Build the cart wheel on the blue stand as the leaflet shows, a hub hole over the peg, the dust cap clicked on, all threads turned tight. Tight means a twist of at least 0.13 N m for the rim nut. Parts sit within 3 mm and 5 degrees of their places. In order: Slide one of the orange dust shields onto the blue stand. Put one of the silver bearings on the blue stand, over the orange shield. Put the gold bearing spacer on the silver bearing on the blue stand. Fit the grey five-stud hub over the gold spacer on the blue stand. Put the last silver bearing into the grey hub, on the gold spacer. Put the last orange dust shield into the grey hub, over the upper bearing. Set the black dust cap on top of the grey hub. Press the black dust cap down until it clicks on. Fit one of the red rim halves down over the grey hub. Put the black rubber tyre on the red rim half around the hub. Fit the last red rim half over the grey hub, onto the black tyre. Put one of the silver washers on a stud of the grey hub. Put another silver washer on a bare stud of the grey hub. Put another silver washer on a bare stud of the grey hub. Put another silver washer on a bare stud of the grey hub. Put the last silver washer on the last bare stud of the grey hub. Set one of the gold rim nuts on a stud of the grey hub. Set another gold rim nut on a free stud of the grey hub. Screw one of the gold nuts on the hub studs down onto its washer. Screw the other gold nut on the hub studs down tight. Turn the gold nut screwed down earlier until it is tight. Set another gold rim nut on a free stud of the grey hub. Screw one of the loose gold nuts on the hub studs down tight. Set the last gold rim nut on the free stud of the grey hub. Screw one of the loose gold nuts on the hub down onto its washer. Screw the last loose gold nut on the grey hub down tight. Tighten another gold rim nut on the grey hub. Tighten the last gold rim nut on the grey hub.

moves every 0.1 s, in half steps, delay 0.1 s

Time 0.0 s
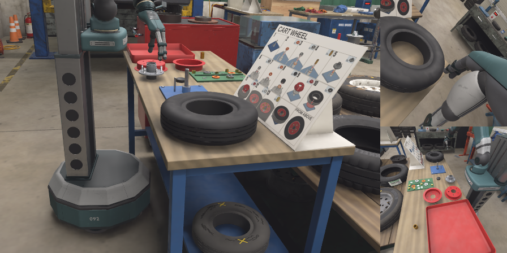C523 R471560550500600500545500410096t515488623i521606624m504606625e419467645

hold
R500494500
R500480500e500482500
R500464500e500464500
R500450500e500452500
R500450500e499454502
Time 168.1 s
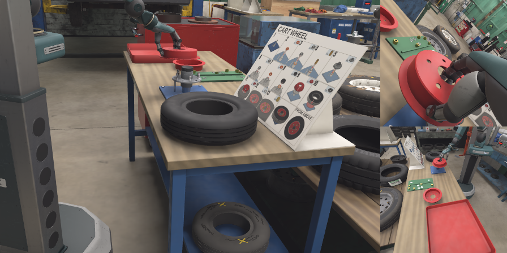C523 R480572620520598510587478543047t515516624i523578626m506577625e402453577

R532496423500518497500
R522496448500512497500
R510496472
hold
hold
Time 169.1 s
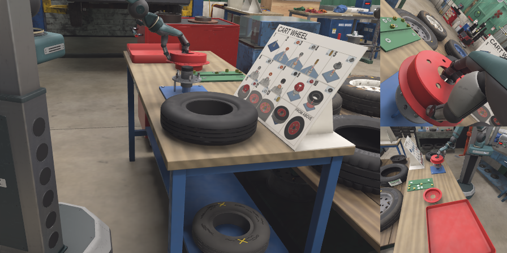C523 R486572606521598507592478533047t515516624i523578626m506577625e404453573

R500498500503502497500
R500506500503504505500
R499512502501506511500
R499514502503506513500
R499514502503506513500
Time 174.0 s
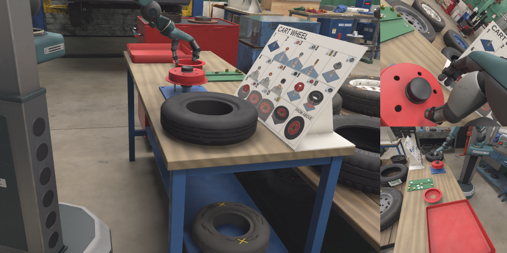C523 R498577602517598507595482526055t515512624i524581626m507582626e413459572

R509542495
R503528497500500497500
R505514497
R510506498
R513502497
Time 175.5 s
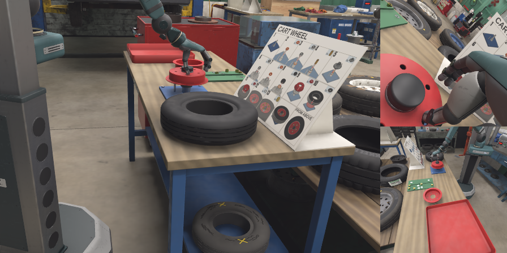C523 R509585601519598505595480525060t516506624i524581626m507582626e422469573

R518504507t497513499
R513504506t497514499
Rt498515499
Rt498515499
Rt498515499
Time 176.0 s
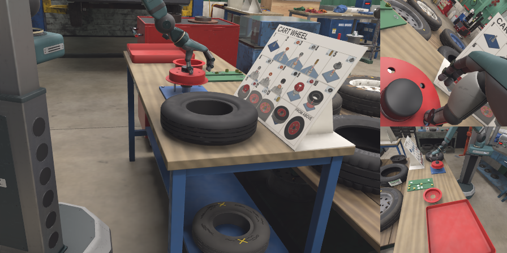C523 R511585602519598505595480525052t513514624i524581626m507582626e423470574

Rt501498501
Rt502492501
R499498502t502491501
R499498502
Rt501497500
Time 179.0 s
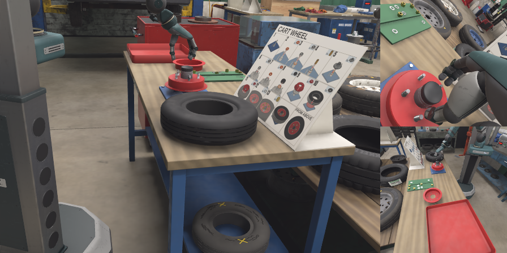C523 R492574609501600500594499534060t515509625i524585625m507583625e409457575

Rt502466484i497533484m498540484
Rt500478484i498521487
Rt500491491
Rt499496495m499505496
hold
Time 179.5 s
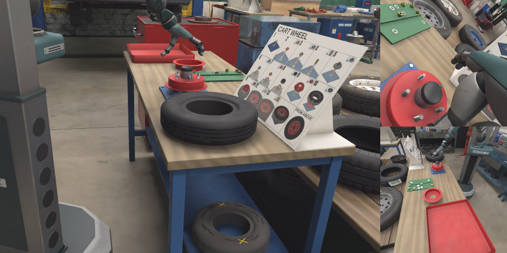C523 R492574609501600500594499534096t516465607i521629607m505629609e409457575

R504502488499502502500t500507507i500488510m500488510
R511506465499508502500t500512510m500488510
R518510437500514503500i500488510m500488510
R524512411499518502500t500508506i500487509m500487508
R529514397499520502500t500505504i500494504m500494504
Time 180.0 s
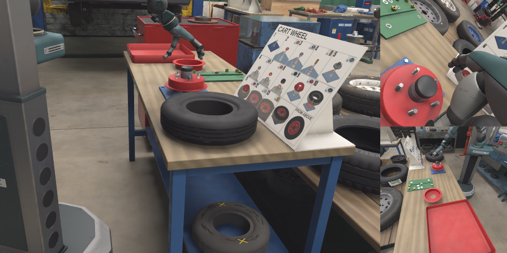C523 R494575602500600500596500529096t515473614i521619616m504619618e411458572

R530516390499522502500t500504502i500492504m500494503
R530516390499524502500t500504502m500497502
R530514390500522500500t500505502
R530514390499522502500t500503501i500500499m500498500
R530514390499522502500t500507502i500496501m500495501
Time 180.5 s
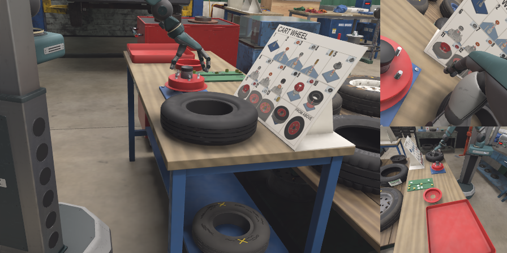C523 R502579573498600500600502509096t515482620i521605624m504610624e417461561

R528514389499522502500t500502501i500505498m500500499
R530514388499520502500t500501501m500501500
R530514388499520502500
R530516390499520502500
R528514393500518500500
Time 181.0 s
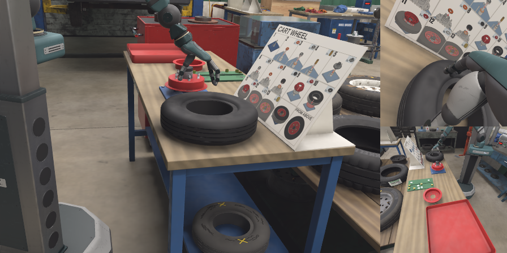C523 R509583549496600501600504492096t515485621i521605624m504609624e421465552

R525514399500518500500
R521512414500514500500
R516508436499510502500
R510504459500506500500
hold
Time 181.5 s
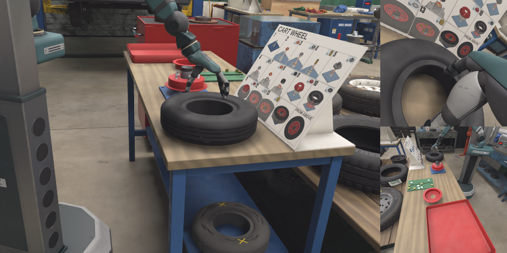C523 R515586525495600501597505478096t515485621i521606624m504609624e425472541

hold
hold
R504522495
R509546492500500500500
R510562490
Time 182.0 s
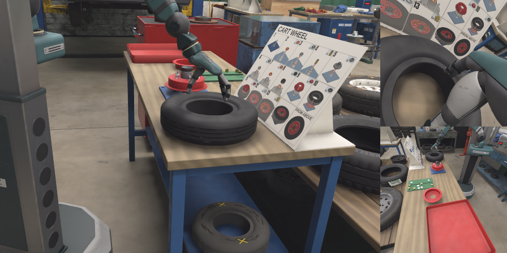C523 R515589523495600501597505477096t515485621i521606624m504609624e428476540

R508560494
R503552497
R501540498
R500524500
hold
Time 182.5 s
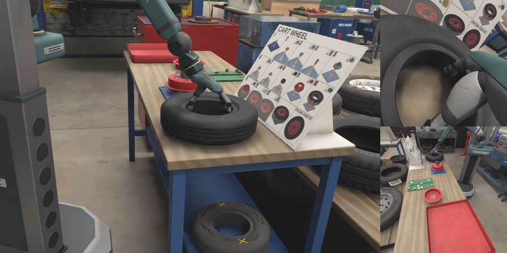C523 R517602522495600501597505477096t515485621i521607624m504609624e432484539

hold
R500498500500500500500
Rt500494497i500508495m500506497
R497500500t500488494i500518489m500517489
R496502502t500481487i500522484m500520485
R496502502t501482486m500520485
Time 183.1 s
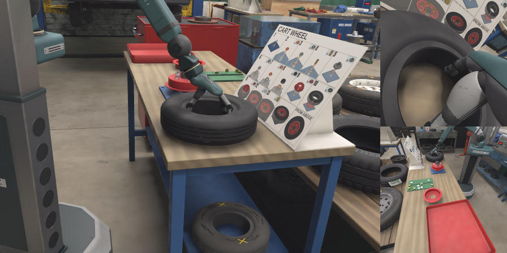C523 R517603522495600501597505477096t515481620i521612622m504612621e432484539

R494502501t500479483m500522485
R494500501t499474478i501509491m500524485
R496500502t499470475i501510492m499525485
R496500502t499466471i501510491m499526484
R494500501t499462468i500511491m499529482
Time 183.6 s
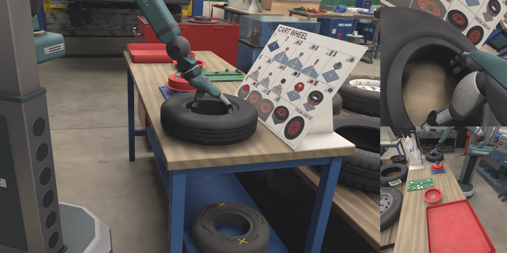C523 R516604523494600502597506476096t515487620i521624610m505616614e432484539

Rt500459464i500512491m499531480
R495500503t500456459i500513491m498533478
Rt501455458m497535476
Rt503455458i500514490m497536474
Rt505455457i500515489m497537472
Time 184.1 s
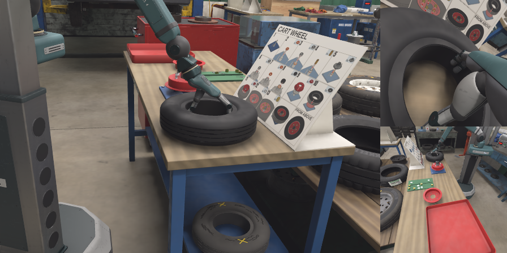C523 R515604522493600502597507476096t511488620i521625609m505618614e432484538

R499498504i501516488
R499482504t507454457i501517487m498537471
R499460504t509454457i502517487
R499426517498494493500t511453457i502517487m499536471
R496396533497492495500t515452457i503517487
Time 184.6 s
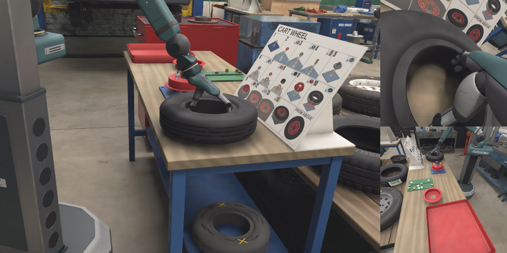C523 R515599523493600502597507476096t505491620i519628608m504623613e430480539

R488392552500490497500t517451456i503516487
R485402565500488500500t518450456i504516487
R483412574500486500500t517450455i504516486m499532472
R481418583500484500500t516450455
R479428589500484500500t514450455
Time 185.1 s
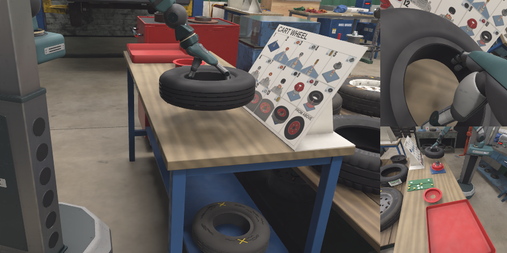C523 R511578540493600501599507487096t512492622i521629608m505624613e420465548

R479434596502482501500t514450455i503515485
R479442599500482503500m497532472
R479446602500480500500t513450455
R477454605500480500500t512450454i502515485m496532472
R477458608502480501500m495532472
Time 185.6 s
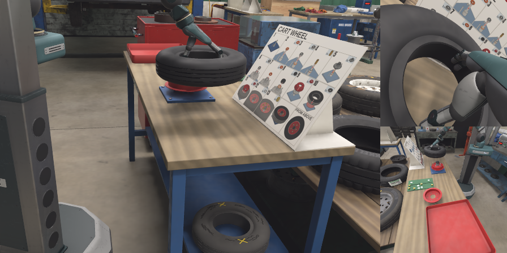C523 R506567565491600499600509504096t516492622i522629607m506624613e412457558

R476468609500480503500t511450454i501516485
R476474609500478500500m494532472
R476482609500478500500
R476488609500480500500t511449454i501516486
R475498606502480501500t512449454i501516486m494532472
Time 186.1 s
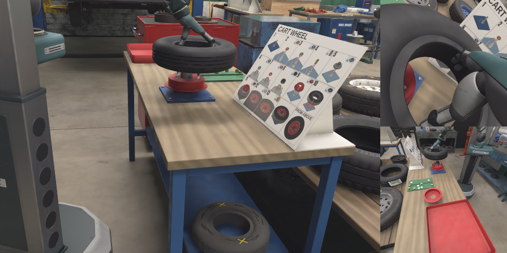C523 R500565592489599497597511522096t515492622i522629607m505624613e409456568

R477506598500482500500m494531472
R481508577500486500500t511449454
R487506554501490498500t510449454
R492498529m494531472
hold
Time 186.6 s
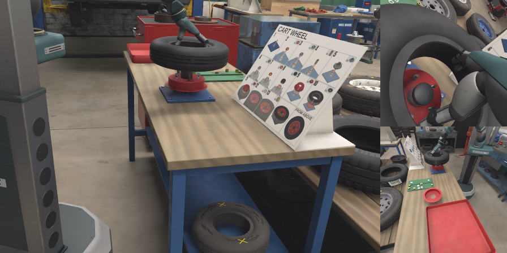C523 R496569608488599495593513533096t517493622i521630607m505624613e411458574

Rt510449454
hold
Rm494531472
R498490499t510449454
R498506499
R496526499501498496500t510449454
R496542499501498493500t510449454
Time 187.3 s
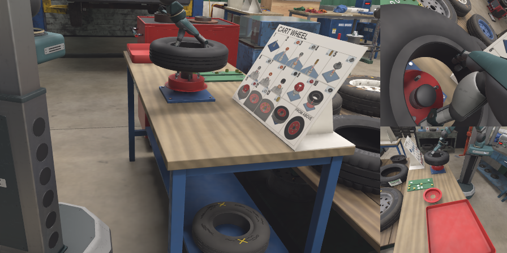C523 R496570609488599496594513533096t517493622i521630607m504624613e411459575

R496548499501498493500t509449454m494532472
R496542499502498494500t509449455
R496534499i503516486
R497524500501500496500
R498520499t509449455
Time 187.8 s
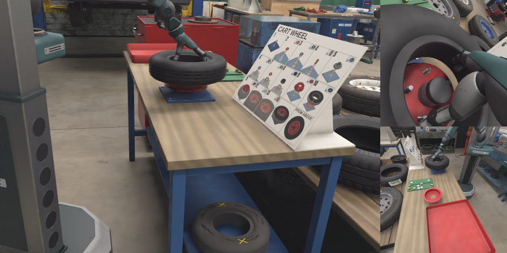C523 R495584609491600496593510535096t517493622i521630607m504624613e417465577

R498518499i503515486
R497524497
R496534499i504516485
R494542498t508450455
R491540495
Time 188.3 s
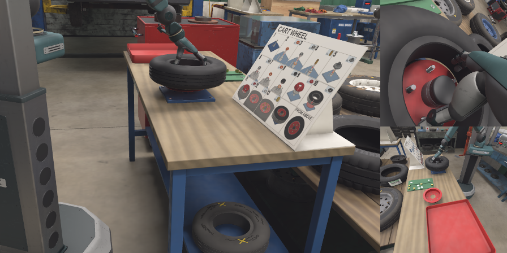C523 R496588610489599496593511534096t517490621i520628609m504622614e420468578

Ri504518483
Ri504519483
Ri504518483m494534471
Rt508450455
Rt504462478i502501501m497511497
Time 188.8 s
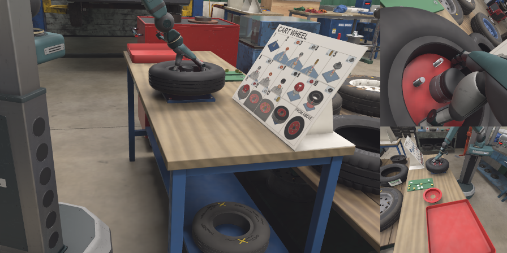C523 R495594609492600496593509535096t517492622i521630607m504623613e421470579

R504486501t500479493i501490509m499496506
R506484502t499486496i501487510m499492508
R503486503500500500500t498491496i500484510m500489507
R500492503t499500500i499486508m500494503
R502496501t500499500i500494504m500494503
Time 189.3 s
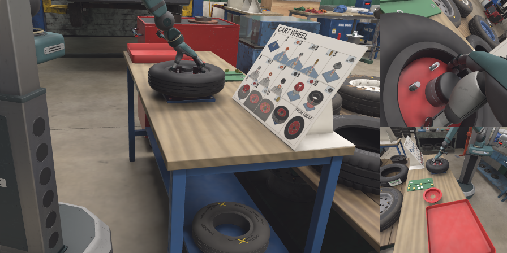C523 R496592610494600497593507535096t515483620i521615619m504613622e421469579

R503496503t500499500i500496503
R506494502t500502501i500497502
R505494504t500507502i500494502m500497500
Rt500518504i500488503m500494501
Rt500501501i500500499m501500500
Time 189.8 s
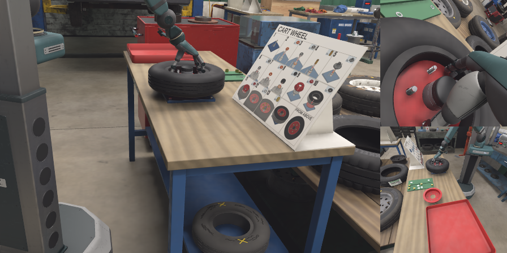C523 R498590610493600497593508535096t515487622i521606624m504607624e421469579

Rt500496499i500504499m500502500
hold
hold
R500478500
R500456500
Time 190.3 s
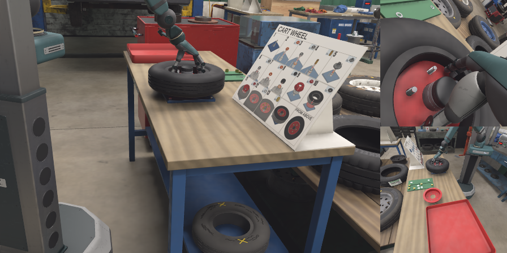C523 R498590610493600497593508535096t515486622i521608623m504608624e421469579

R498434499
R498428499
R500436500
R500456500
R500478500
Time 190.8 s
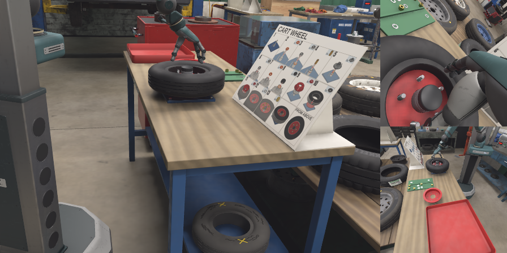C523 R497576610493600497593507535096t515486622i521608623m504608624e414462576

hold
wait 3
Ri501499500
Rt500501501i502499501m501499501
Ri502499501m502499501
Rm502498501
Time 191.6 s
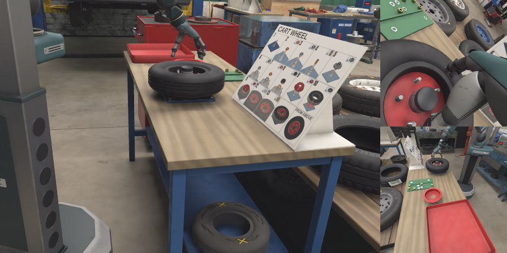C523 R497573610493600497593508535096t515486622i523607624m504608625e413460576

hold
hold
Ri501501500
hold
R502498501499500504500t500512502i500488501m500488500
R502494501497500510500i500487501
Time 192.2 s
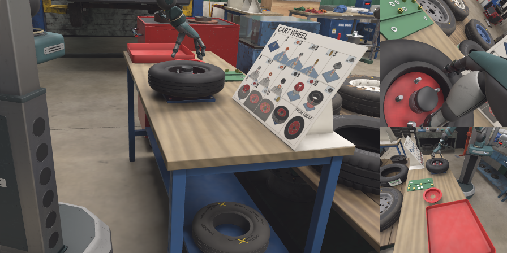C523 R497573610493600497593508535096t515487623i524605625m506606626e413461576

R502492501495500516500t500513501i500487500m500489500
R504488501492500519500t500511500i500490500m500489500
R504488501494500521500t500510500i500489500m500488500
R504490501492502522500t500510500i500488500m500488500
R503490500492502522500t500510500i500489500m500488500
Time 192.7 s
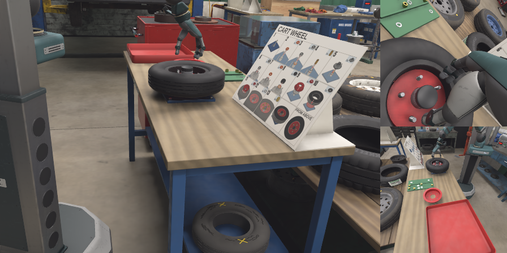C523 R498571610479598492591522534067t515505625i524586626m506588626e415463577

R503490500492502522500t500509500i500488500m500488500
R503490503492500519500t500509500i500489500m500488500
R502492501495500516500t500509500i500494500m500494500
R502494501497500510500t500510500i500496500m500494500
Rt500506499i500495499m500495499
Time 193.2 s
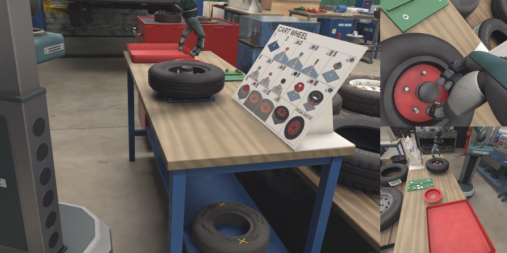C523 R498568610461591486586541531035t515520625i524569626m506571626e420468578

Ri500499500m500497500
Rt500508498i500496499m500496499
Rt500501500i500501500m501501500
Ri500501500 B502500500
B509500498
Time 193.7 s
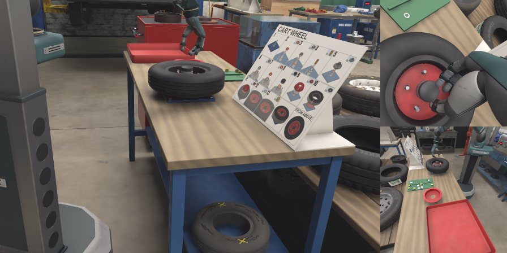C523 R498568610461591486585542531023t515528624i524566625m506566625e420469579

B520500497
B532500494
B541500493
B550500491
B557499490
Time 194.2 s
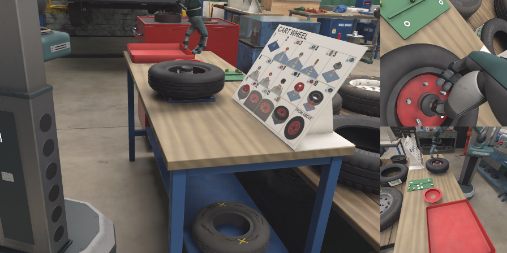C523 R502568622460591486586542530026t515526624i524567625m507568625e425469594

B563499488
B568499488
B571499489
B572499488
B571499489
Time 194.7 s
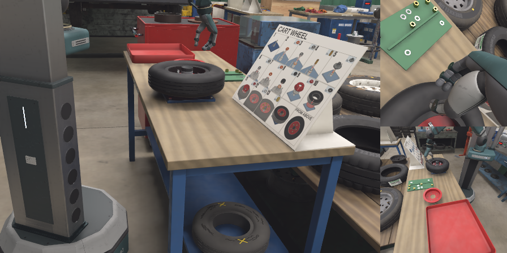C523 R513568645460591488587542526026t515526624i524567625m507568625e434469617

B569499489
B564499490
B558500491
B551500492
B543500492
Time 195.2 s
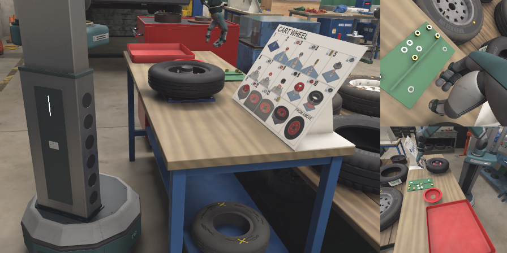C523 R528568674459591489588542523026t515526624i524567625m507568625e448469652

B534500493
B523500496
B512500498
hold
hold
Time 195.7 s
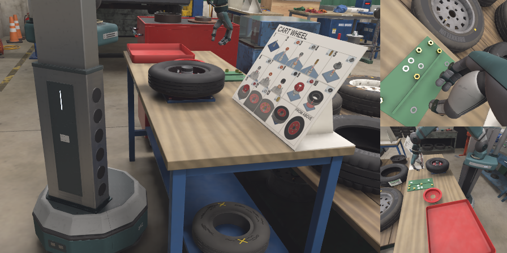C523 R533568684459591490588542521026t515526624i524567625m507568625e453469661

hold
hold
hold
hold
R491506521500496500500
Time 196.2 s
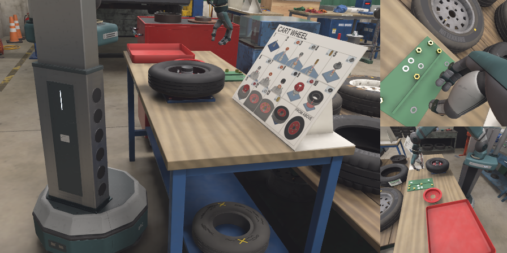C523 R533568684459591490588542521026t515526624i524567625m507568625e453469660

R482514545500492500500
R470522568500486500500
R465526585500482500500
R460528594500480500500
R459530595500480500500
